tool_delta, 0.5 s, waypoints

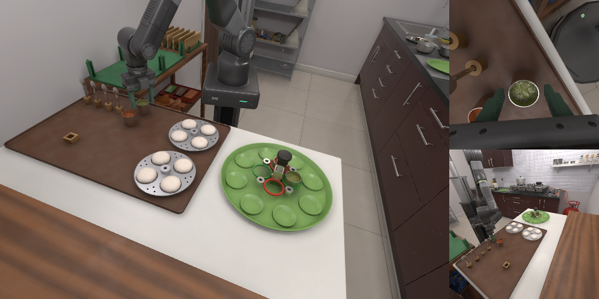R -269 498 783, 0 100 0, 76 0 66, 64. Base. Camera 552, 7 67 74, 100 -10 0

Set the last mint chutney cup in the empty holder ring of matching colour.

R501500500500500500477 B500500500
